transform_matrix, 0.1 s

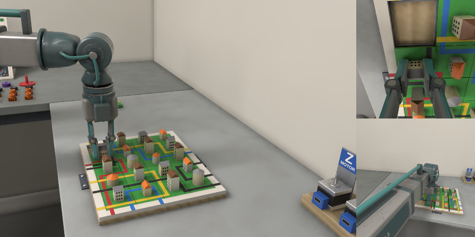R 612 -148 40, 0 0 -100, 100 1 0, 18. Base. Camera 522 -851 404, 34 86 -38, 93 -35 2
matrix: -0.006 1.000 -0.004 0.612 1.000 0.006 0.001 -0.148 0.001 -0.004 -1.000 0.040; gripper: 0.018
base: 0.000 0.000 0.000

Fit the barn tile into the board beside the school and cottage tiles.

matrix: -0.004 1.000 -0.003 0.613 1.000 0.004 -0.001 -0.149 -0.001 -0.003 -1.000 0.035; gripper: 0.000
